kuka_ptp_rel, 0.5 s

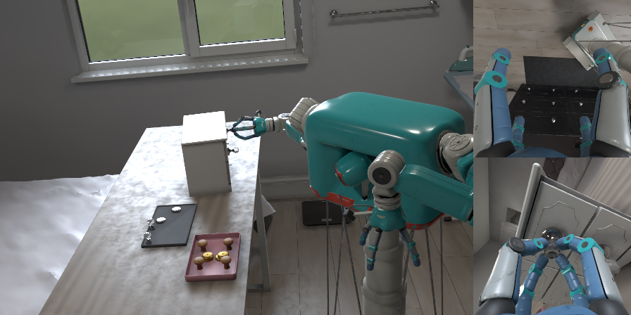R joints -39 24 98 58 123 -72 115, -128 -814 177, 78 -63 0, 25 30 -92, 20, tips 0 -17 122, 17 0 122, 0 16 122, -16 0 122. L joints 67 64 -41 125 -81 109 -16, 373 254 275, -1 2 -100, 0 -100 -2, 126, tips 0 73 123, 73 0 123, 0 -73 123, -73 0 123. Torso joints 520. Base. Camera 1356 894 1065, -59 -69 -41, -72 68 -11

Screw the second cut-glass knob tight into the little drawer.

R: PTP_REL {A1 1.53, A2 -0.07, A3 3.15, A4 0.15, A5 -2.97, A6 -1.72, A7 -22.46}
R: GRIP(27.6)
R: SET_thumb({thumb_x 0.0, thumb_y -12.6, thumb_z 4.1})
R: SET_index({index_x 15.6, index_y 0.0, index_z 5.2})
R: SET_middle({middle_x 0.0, middle_y 16.5, middle_z 6.1})
R: SET_ring({ring_x -15.3, ring_y 0.0, ring_z 5.5})
L: PTP_REL {A1 -0.08, A2 0.14, A3 0.08, A4 0.11, A5 0.04, A6 -0.05, A7 -0.04}
